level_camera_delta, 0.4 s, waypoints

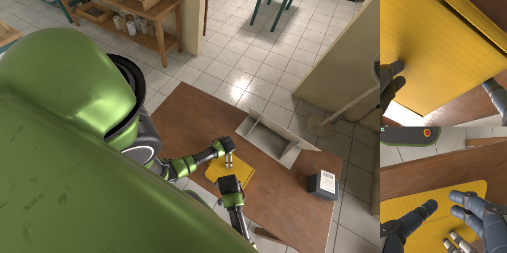R 167 903 134, -18 93 32, -76 -34 56, 16, tips 0 -17 146, 12 15 147, -12 16 147. L 238 944 302, 23 94 -27, 18 23 96, 105, tips 0 61 145, 12 -60 147, -12 -60 147. Base. Camera 1810, 0 88 48, 100 0 0

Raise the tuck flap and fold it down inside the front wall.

R500520500500500500488t500507500i500493500m500495500 L500502500500499500501t500500500i500501500m500500500 B500500500
